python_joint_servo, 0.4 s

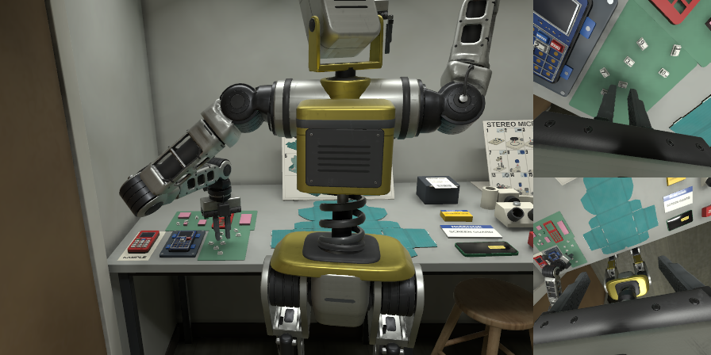R joints 152 16 -111 83 -32 100 -119, 338 -47 554, 0 0 -100, 0 -100 0, 110. L joints -27 49 4 124 44 -89 53, 249 349 33, 0 0 -100, 50 -87 0, 20. Torso joints 472. Base. Camera -869 4 589, 94 17 -31, 17 -98 -3
right.servo_j([2.659, 0.284, -1.930, 1.454, -0.557, 1.737, -2.081])
right.gripper.move(0.110)
left.servo_j([-0.476, 0.848, 0.064, 2.163, 0.768, -1.557, 0.918])
left.gripper.move(0.020)
torso.move(0.472)
base.move(0.000, 0.000, 0.000)

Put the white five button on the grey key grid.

left.servo_j([-0.472, 0.830, 0.030, 2.122, 0.736, -1.518, 0.903])
